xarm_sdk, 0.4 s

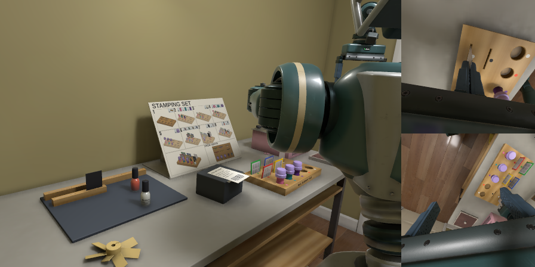R 411 -69 379, 0 0 -100, 0 100 0, 110. L 624 86 90, 0 -1 -100, -63 -77 0, 0. Base. Camera -521 349 414, 97 8 -24, 9 -99 5
right.set_servo_cartesian([410.9, -68.7, 378.7, 180.0, 0.0, -180.0])
right.set_gripper_position(850)
left.set_servo_cartesian([624.3, 86.3, 89.9, 179.9, -0.4, -39.4])
left.set_gripper_position(3)
base.move(0.0, 0.0, 0.0)

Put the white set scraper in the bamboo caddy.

right.set_servo_cartesian([410.7, -68.4, 378.6, 180.0, 0.0, -180.0])
left.set_servo_cartesian([624.9, 85.6, 79.5, 180.0, -0.4, -39.5])
left.set_gripper_position(1)
